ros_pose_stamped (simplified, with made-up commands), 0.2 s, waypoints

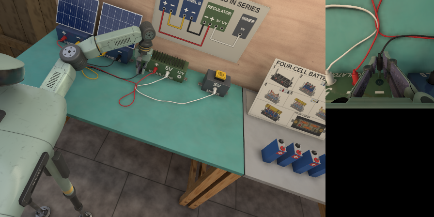R 715 -364 1016, -1 1 -100, 19 98 0, 16. Base. Camera -163 -396 1761, 64 -12 -76, 7 -98 21
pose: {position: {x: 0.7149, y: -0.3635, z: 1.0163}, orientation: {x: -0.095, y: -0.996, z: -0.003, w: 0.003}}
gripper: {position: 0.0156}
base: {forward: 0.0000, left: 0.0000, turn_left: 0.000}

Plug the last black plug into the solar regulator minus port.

pose: {position: {x: 0.7179, y: -0.3636, z: 1.0160}, orientation: {x: -0.094, y: -0.996, z: -0.001, w: 0.002}}
gripper: {position: 0.0000}
